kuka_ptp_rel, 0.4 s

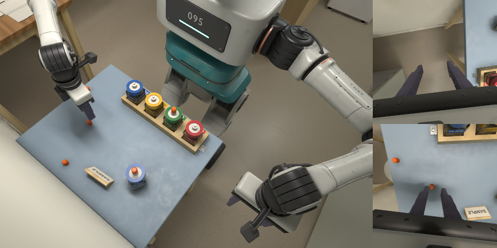R joints 85 44 -87 105 -94 90 71, 450 -189 88, 0 0 -100, 18 98 0, 34. L joints 95 72 -84 105 -85 100 -147, 420 385 179, 0 0 -100, 0 -100 0, 68. Torso joints 345. Base. Camera 608 272 800, -42 -22 -88, -60 79 9

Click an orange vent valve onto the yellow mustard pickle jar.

R: PTP_REL {A1 -5.07, A2 0.28, A3 -0.21, A4 -2.75, A5 -4.29, A6 -3.17, A7 -2.82}
L: PTP_REL {A1 0.00, A2 0.01, A3 0.01, A4 0.05, A5 0.00, A6 0.00, A7 0.04}
